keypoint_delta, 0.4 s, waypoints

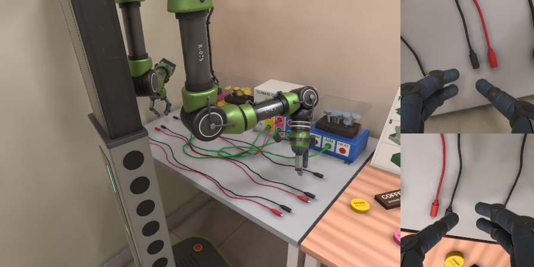R 283 611 796, 12 99 7, 39 -11 91, 21, tips 0 -20 145, 12 18 147, -12 19 147. L -257 618 1350, 4 100 5, -93 6 -35, 21, tips 0 20 145, 12 -19 147, -12 -19 147. Base. Camera 701, -5 49 87, 100 10 0

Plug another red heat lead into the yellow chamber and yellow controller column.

R498543449474499488501504482t500499500i500500500m500500500 L477538465495500486491501513t500500500i500500500m500500500 B500500500
